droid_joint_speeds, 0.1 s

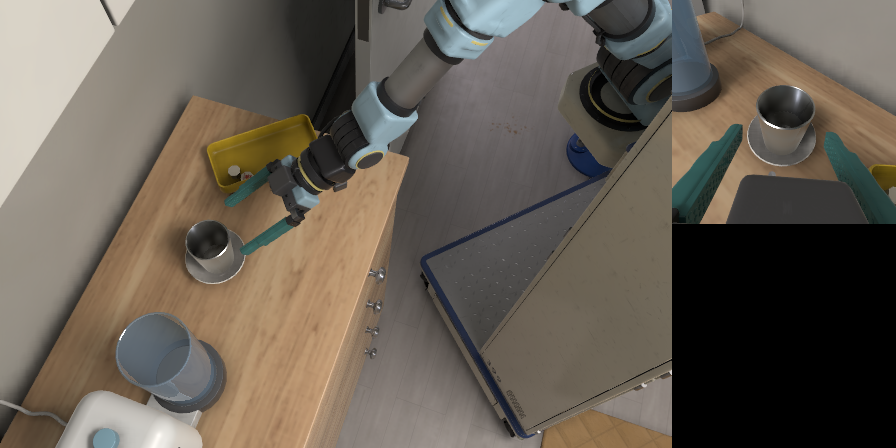R joints 3 34 -3 112 -3 -23 5, 853 -191 102, 84 -7 -54, -9 -100 0, 80. Torso joints 725. Camera 866 265 992, -15 -40 -91, -90 43 -3

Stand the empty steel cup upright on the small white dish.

[-0.02, -0.37, -0.01, 0.25, 0.01, 0.13, -0.02, 0.00, 0.000]
